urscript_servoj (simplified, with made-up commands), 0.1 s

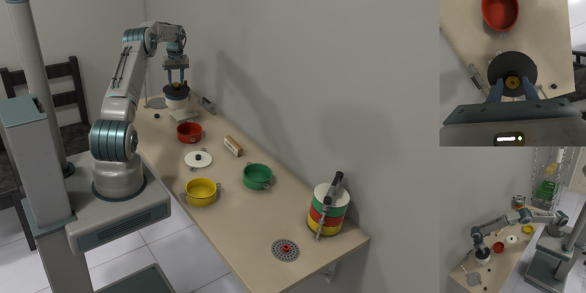R joints -54 61 -15 49 14 72 148, 527 508 186, 0 0 -100, -96 29 0, 41. Torso joints 583. Base. Camera -207 -902 957, 47 67 -58, 83 -55 4
servoj([-0.9363, 1.0599, -0.2697, 0.8620, 0.2456, 1.2484, 2.5890])
rq_move(160)
set_torso([0.583])
set_base([0.000, 0.000, 0.0000])

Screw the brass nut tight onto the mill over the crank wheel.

servoj([-0.9199, 1.0577, -0.2320, 0.8612, 0.2106, 1.2449, 2.4019])
set_base([0.000, 0.000, 0.0003])
